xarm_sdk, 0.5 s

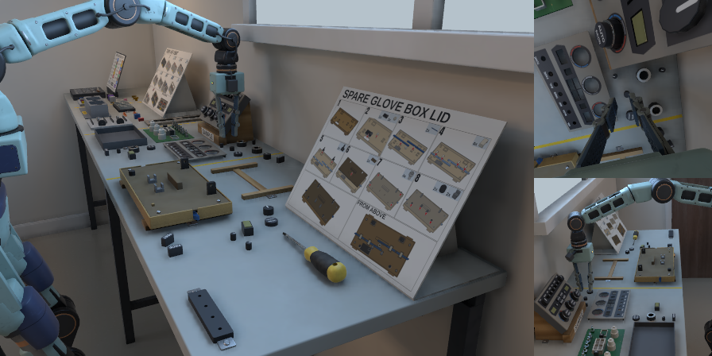R 679 211 69, -1 0 -100, 100 0 -1, 28. Base. Camera 143 -1172 422, 41 85 -33, 90 -44 -1
arm.set_servo_cartesian([678.8, 211.0, 69.4, -179.2, 0.1, 89.8])
arm.set_gripper_position(173)
base.move(0.0, 0.0, 0.0)

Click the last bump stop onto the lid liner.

arm.set_servo_cartesian([682.4, 212.2, 56.0, -179.8, -0.3, 89.9])
base.move(0.2, -0.2, 0.0)
